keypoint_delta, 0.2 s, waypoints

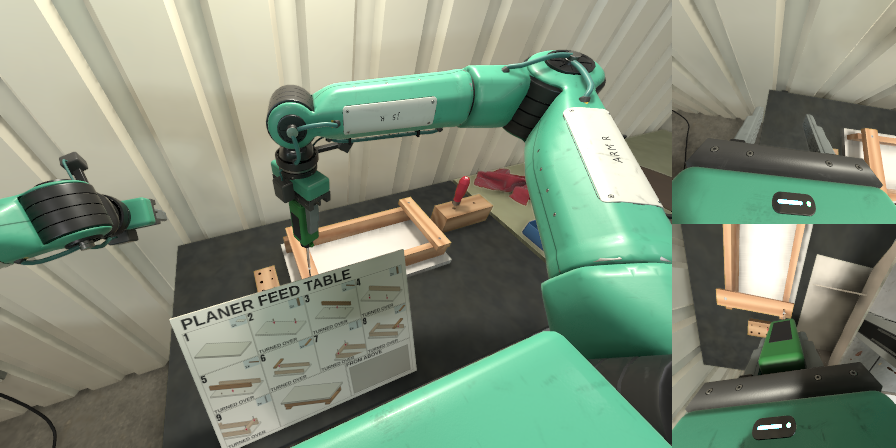R -62 369 382, 0 100 0, 67 0 -75, 42. L -402 383 396, -24 70 67, 94 1 34, 60. Base. Head -20 45. Camera 665, 0 70 71, 100 0 0

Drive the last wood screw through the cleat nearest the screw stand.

R501504501507500492494500506 L500500500 B500500500 E501500
